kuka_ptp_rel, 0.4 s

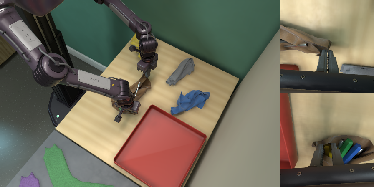R joints 57 12 -108 48 -43 1 24, 494 -73 822, 0 21 -98, -97 -22 -5, 17. L joints 7 4 -14 78 -32 -76 39, 473 124 879, 8 -5 -100, 9 99 -4, 2. Torso joints 947. Base. Camera 799 -510 1957, -24 42 -88, 85 53 2

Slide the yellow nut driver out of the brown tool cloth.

R: GRIP(0.1)
L: PTP_REL {A1 -1.29, A2 0.34, A3 1.43, A4 1.51, A5 -0.98, A6 -0.27, A7 -0.34}
L: GRIP(0.0)
